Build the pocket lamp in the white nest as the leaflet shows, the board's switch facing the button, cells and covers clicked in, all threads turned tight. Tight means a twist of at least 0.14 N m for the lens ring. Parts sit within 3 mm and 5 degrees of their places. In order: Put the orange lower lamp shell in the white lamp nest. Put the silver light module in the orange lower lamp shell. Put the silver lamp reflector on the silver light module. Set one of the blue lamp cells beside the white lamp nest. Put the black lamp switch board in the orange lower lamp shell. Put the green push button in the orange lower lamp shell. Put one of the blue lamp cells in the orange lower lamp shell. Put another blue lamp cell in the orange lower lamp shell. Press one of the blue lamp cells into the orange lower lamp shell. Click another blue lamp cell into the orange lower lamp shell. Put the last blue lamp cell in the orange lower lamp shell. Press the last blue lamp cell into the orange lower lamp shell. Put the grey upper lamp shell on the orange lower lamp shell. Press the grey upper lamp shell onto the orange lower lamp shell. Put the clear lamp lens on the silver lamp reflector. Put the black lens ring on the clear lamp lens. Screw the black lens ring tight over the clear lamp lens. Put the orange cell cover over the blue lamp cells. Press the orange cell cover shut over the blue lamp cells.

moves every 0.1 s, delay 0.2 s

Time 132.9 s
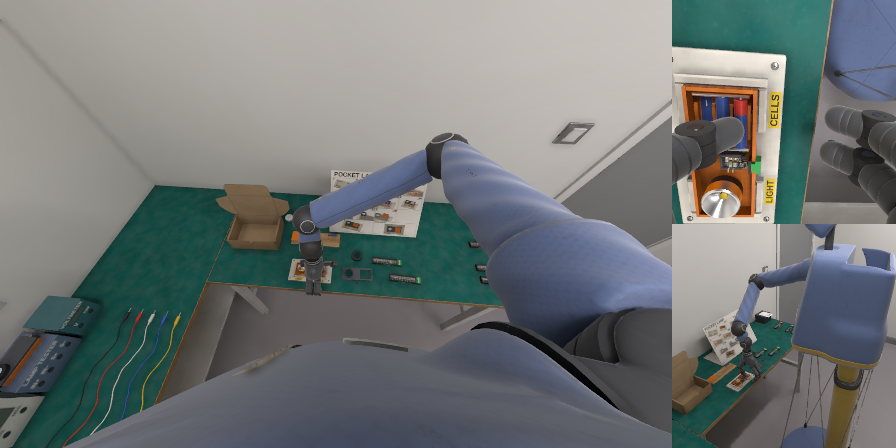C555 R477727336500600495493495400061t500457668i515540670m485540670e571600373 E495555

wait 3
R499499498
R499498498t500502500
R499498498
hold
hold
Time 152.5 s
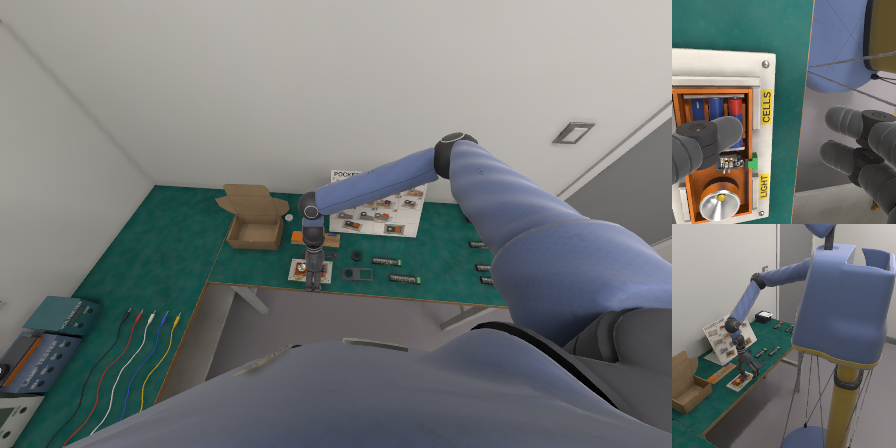C555 R477725336498596471493471405062t500456669i515540670m485540670e576599372 E495555

R499505490
hold
hold
Rt500515498
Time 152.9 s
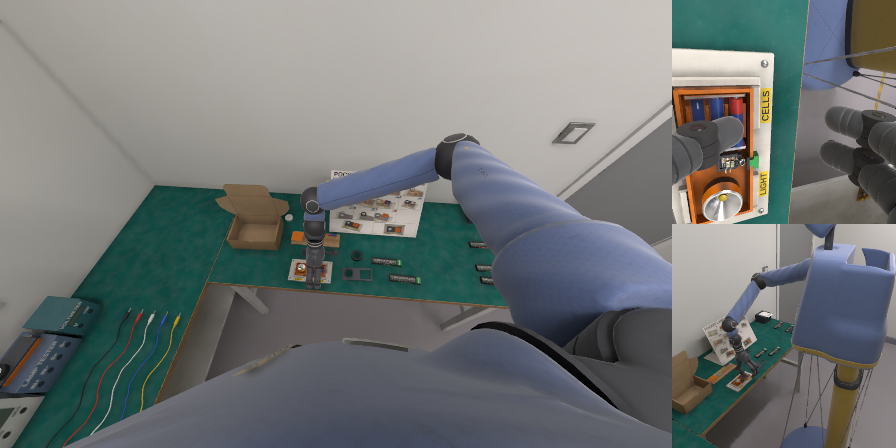C555 R477724337497593464493464407061t500457669i515540670m485540670e577600372 E495555

hold
Rt500514498
hold
hold
hold
hold
hold
Rt500514498
hold
hold
hold
hold
Rt500513498
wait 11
Rt500512499
hold
hold
hold
hold
hold
hold
hold
hold
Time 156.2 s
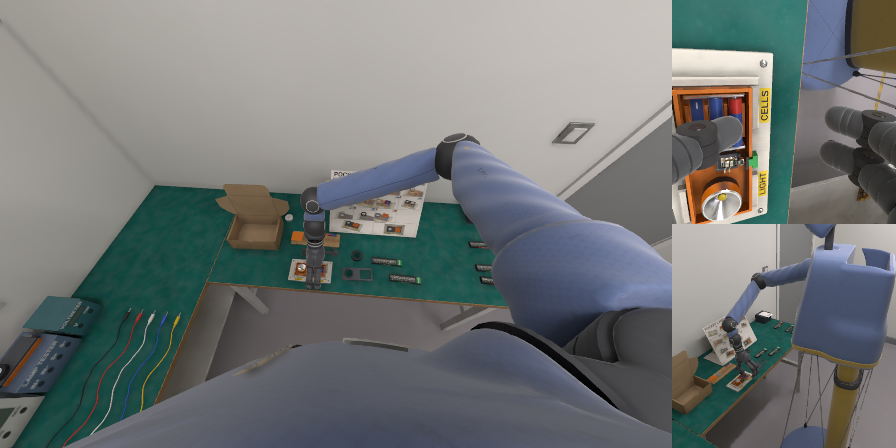C555 R477724337497593464493464407062t500456669i515540670m485540670e577600372 E495555

hold
hold
hold
hold
hold
Rt500512498
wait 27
Rt500512499
hold
hold
hold
hold
hold
hold
hold
hold
hold
hold
hold
hold
hold
Rt500512498
hold
hold
hold
hold
hold
hold
hold
hold
hold
hold
Rt500512499
hold
hold
hold
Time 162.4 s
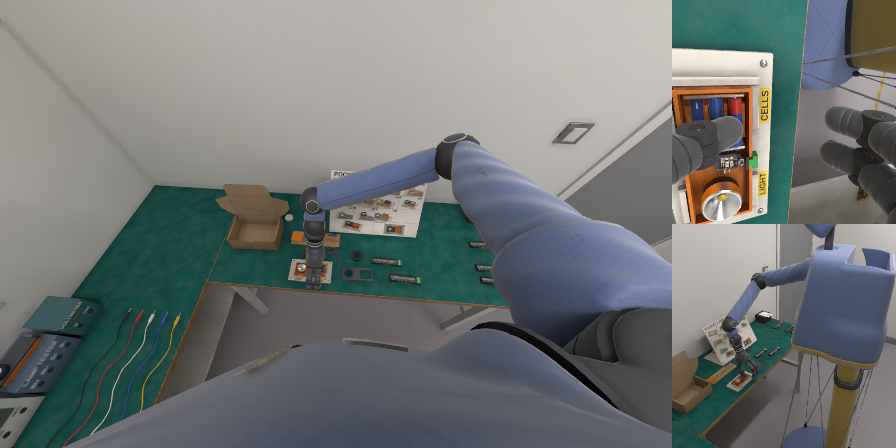C555 R477724337497593464493464407062t500456669i515540670m485540670e577600372 E495555

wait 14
Rt500512498
hold
hold
hold
hold
hold
hold
hold
hold
Rt500512499
R499506491494499500500
R499506492491500501500
R499506492489500501500
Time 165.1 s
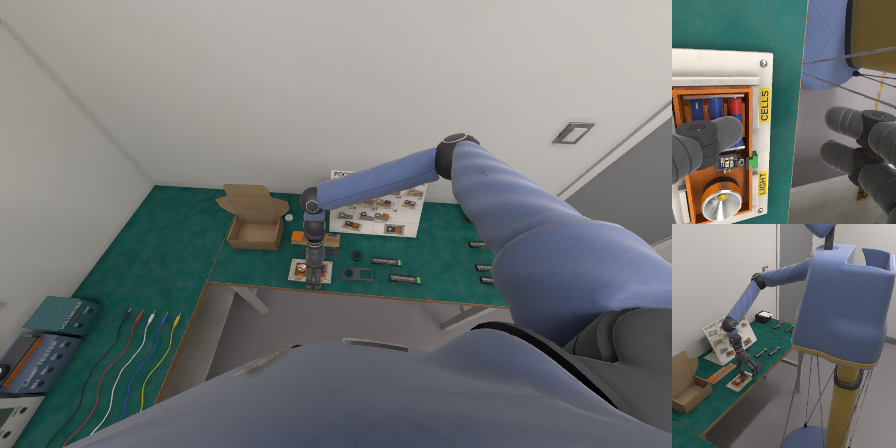C555 R477724336497593464493464407062t500456669i515540670m485540670e577600372 E495555

R499506492488499501500
R499507492488499501500
R499507492488499501500
R499507491488499501500t500509500
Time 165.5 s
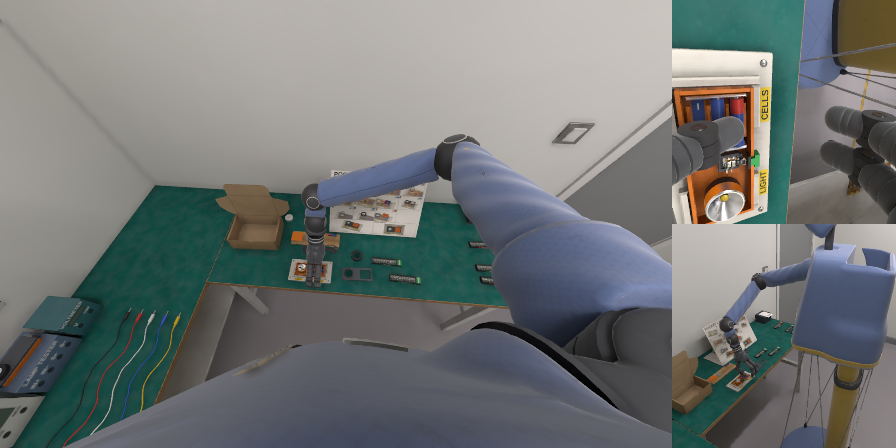C555 R477724338497590456493456411060t500458669i515540670m485540670e577600372 E495555

hold
Rt500507501
Rt500506501
Rt500505501
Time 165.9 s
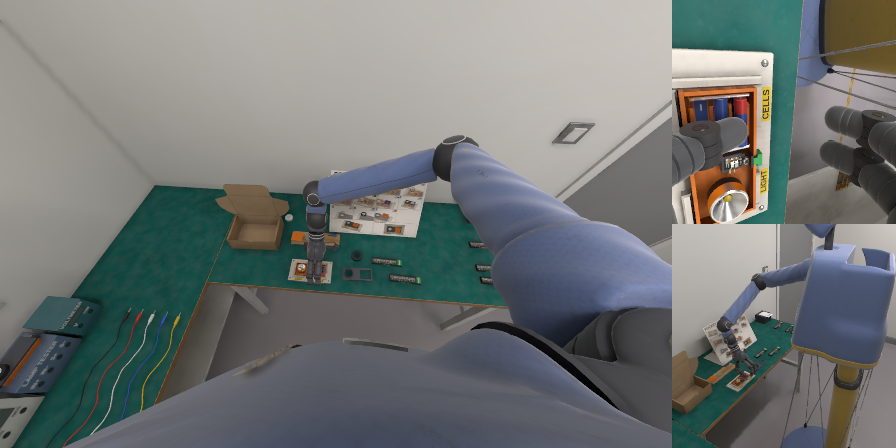C555 R477723338496587450493450414058t500460668i515540670m485540670e577601371 E495555

Rt500505501
hold
Rt500504501
hold
Rt500503501
hold
hold
Rt500503502
Rt500502502
hold
hold
Rt500502502
hold
Rt500501502
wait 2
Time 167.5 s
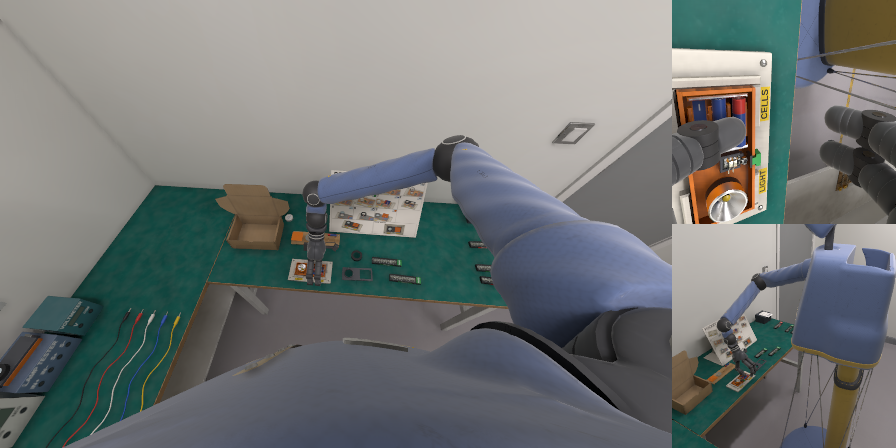C555 R477723338496587450493450413059t500459668i515540670m485540670e577601371 E495555

hold
Rt500500503
hold
hold
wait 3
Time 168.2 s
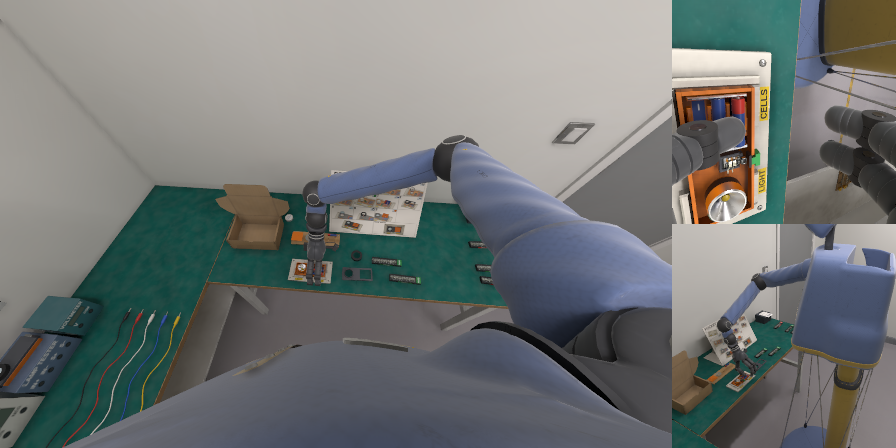C555 R477723338496587450493450413060t500458668i515540670m485540670e577601372 E495555

Rt500500502
hold
hold
Rt500499502
hold
hold
hold
Rt500499503
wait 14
Rt500498503
hold
hold
R499508490496500500500
R499508490497500500500
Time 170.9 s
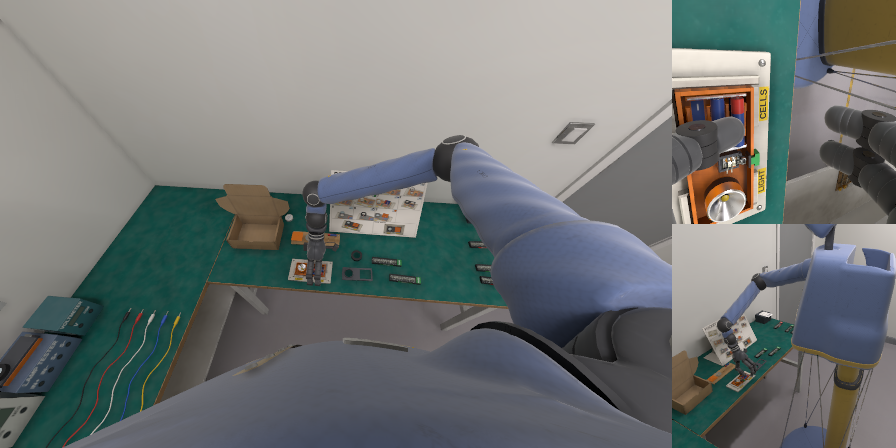C555 R477723338496587450493450413060t500458668i515540670m485540670e577601372 E495555

R499507492498499500500
R499505493498499500500
R499504494498499500500
R499503495499499500500
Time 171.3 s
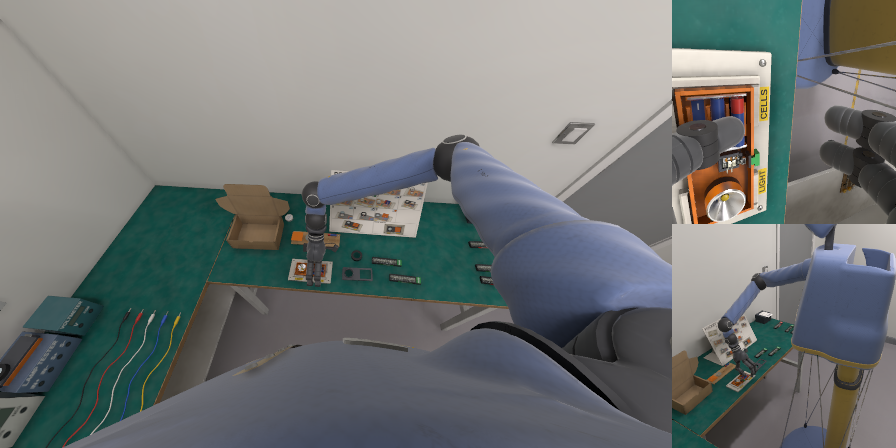C555 R477723338497588453493453412060t500458669i515540670m485540670e577601372 E495555

R499503495500500500500
R499503495500500501500
Rt500499501
Rt500499500
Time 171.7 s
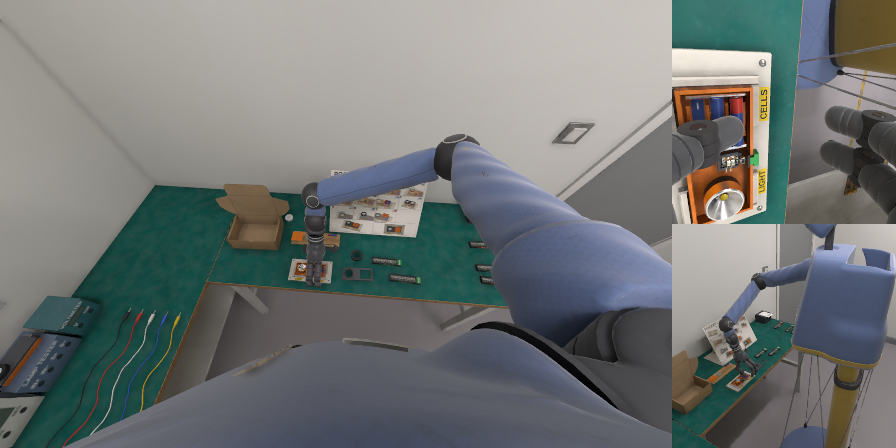C555 R477723338497590456493456410061t500457670i515540670m485540670e577600372 E495555

hold
hold
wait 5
Rt500500499
Rt500500499
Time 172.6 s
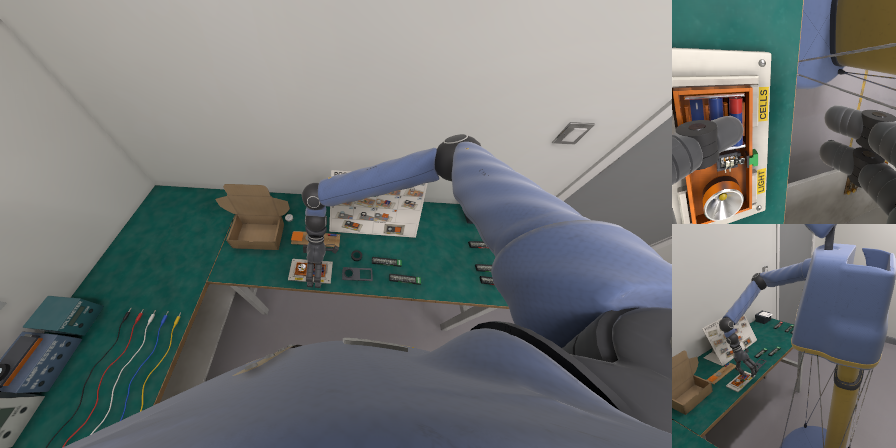C555 R477723338497590456493456410061t500456669i515540670m485540670e578600372 E495555

hold
Rt500500501
hold
Rt500501501
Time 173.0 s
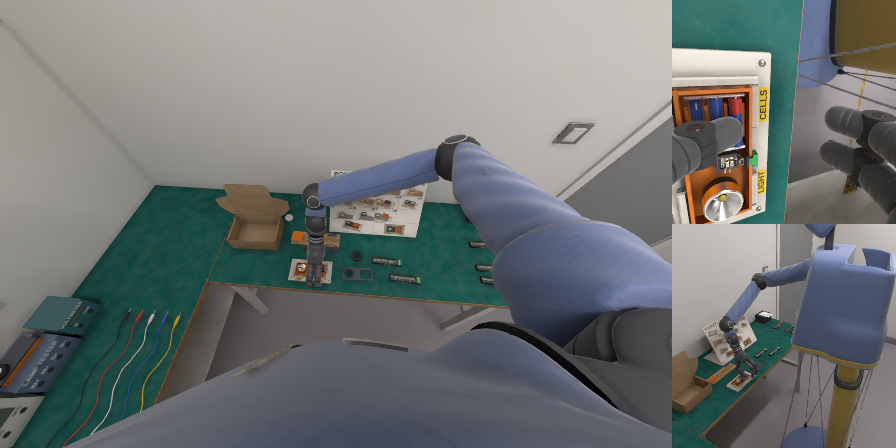C555 R477723337497590456493456411062t500456668i515540670m485540670e578600372 E495555

hold
R499502496500500500500t500501501
R499501495
hold
R499501495499499500500
R499501495t500502500
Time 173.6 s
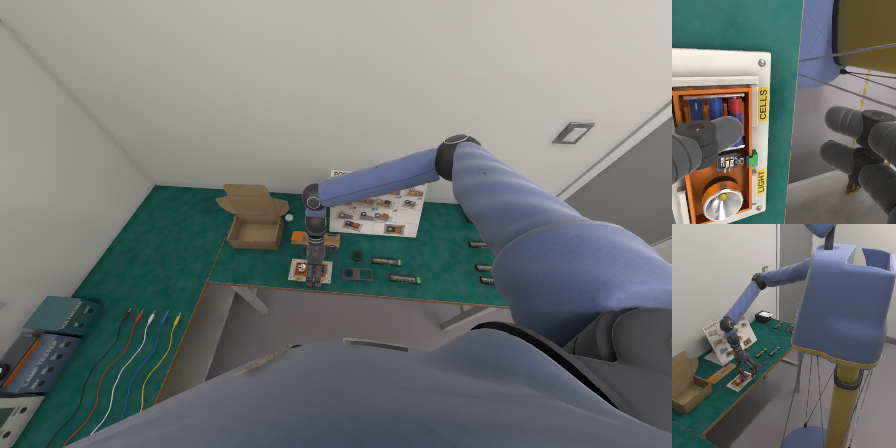C555 R477723337496590457493457410062t500456669i515540670m485540670e578600372 E495555

R499500494t500503500
R499500494
R499500493
R499500493t500506500
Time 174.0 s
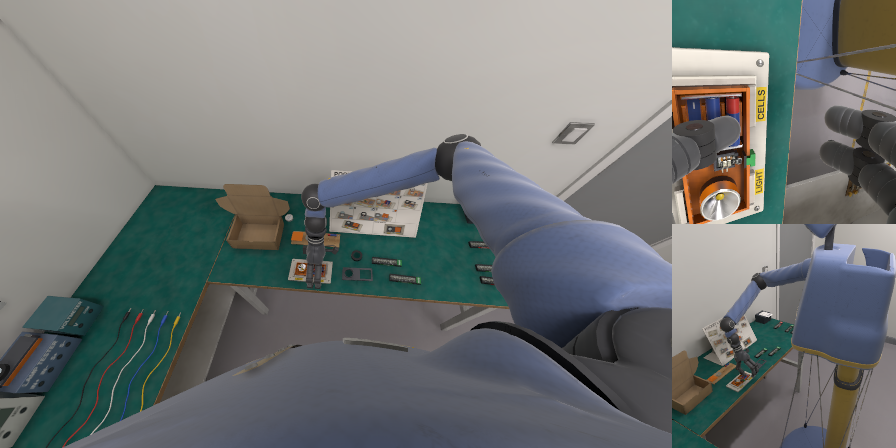C555 R477723337497591458493458410064t500454669i515540670m485540670e578600371 E495555

R499500493t500507499
R499501493t500508499
R499501493t500510499
R499501493t500511498
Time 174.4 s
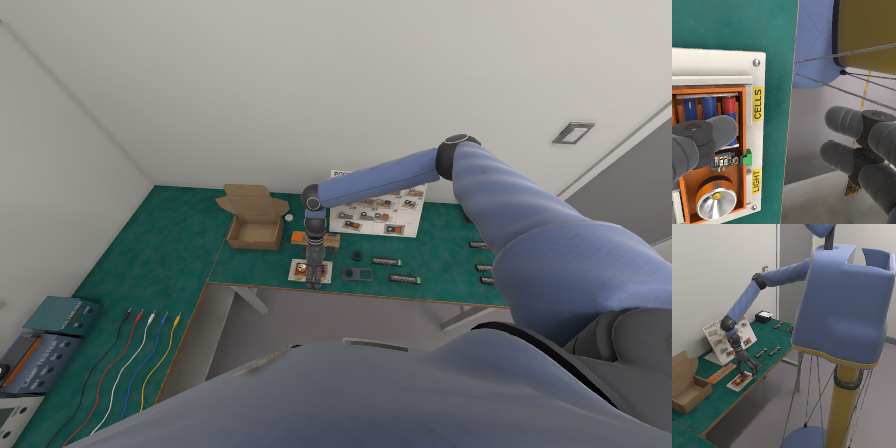C555 R477723336497591458493458410066t500452670i515540670m485540670e578600371 E495555

Rt500512498
Rt500513498
Rt500514498
hold
Rt500515497
hold
Rt500516497
